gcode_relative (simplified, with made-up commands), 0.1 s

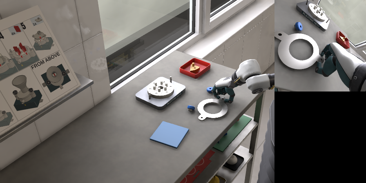R 309 -403 4, 0 0 -100, 88 -48 0, 13, tips 17 27 107, 17 65 108, 6 45 63, -10 42 56, -22 42 51. Base. Camera 272 897 972, 26 -78 -57, -96 -26 -8

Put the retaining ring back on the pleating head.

G91 G1 X0.2 Y-0.7 Z4.9 A0.0 B0.0 C0.0 S0.0
